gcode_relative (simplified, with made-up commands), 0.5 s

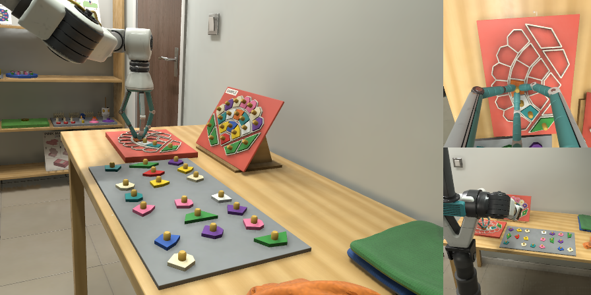R 584 61 819, 0 0 -100, 79 -61 0, 8, tips 0 -10 198, 9 5 198, -9 5 199. Base. Camera 193 -1096 1125, 50 82 -26, 86 -50 6

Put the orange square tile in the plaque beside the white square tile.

G91 G1 X0.1 Y-0.4 Z-1.1 A0.0 B0.0 C0.0 S0.0
M100 (thumb) 0.0 -2.3 1.0
M100 (index) 3.4 1.4 1.8
M100 (middle) -3.0 2.2 1.8
